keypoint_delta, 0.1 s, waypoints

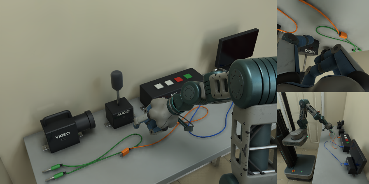R 6 690 720, -60 75 29, -76 -41 -50, 52, tips 0 -45 157, -15 0 129, 0 26 157, 22 0 96. Base. Camera 785, -1 60 80, 100 2 0

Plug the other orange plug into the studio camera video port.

R495501497491495498507509484t500501500i497500498m500500500r501500502 B500500500
